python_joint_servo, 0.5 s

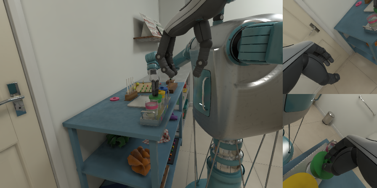R joints 37 63 -31 138 90 -73 -25, 326 -180 132, -1 1 -100, 10 99 1, 12, tips 15 34 124, 21 60 126, 4 63 125. L joints 102 106 -52 137 117 -81 9, 299 337 330, 0 0 -100, -87 50 0, 34, tips 15 -22 124, 21 -71 125, 5 -72 126. Torso joints 271. Base. Camera 382 656 378, 3 -96 -28, -100 -1 -7
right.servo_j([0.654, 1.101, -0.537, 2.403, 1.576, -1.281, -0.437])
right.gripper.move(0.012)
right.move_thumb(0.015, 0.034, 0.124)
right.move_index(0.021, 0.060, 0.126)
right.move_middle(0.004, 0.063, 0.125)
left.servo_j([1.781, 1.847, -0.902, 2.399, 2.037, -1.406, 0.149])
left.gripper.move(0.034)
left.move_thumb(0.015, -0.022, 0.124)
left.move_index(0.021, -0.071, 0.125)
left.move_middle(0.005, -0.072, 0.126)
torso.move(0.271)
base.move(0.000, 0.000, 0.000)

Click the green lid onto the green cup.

right.servo_j([0.666, 1.101, -0.530, 2.409, 1.587, -1.287, -0.427])
right.gripper.move(0.000)
right.move_thumb(0.016, 0.044, 0.121)
right.move_index(0.021, 0.053, 0.123)
right.move_middle(0.004, 0.060, 0.124)
left.servo_j([1.782, 1.848, -0.903, 2.399, 2.037, -1.405, 0.148])
left.move_thumb(0.015, -0.023, 0.124)
left.move_index(0.021, -0.071, 0.126)
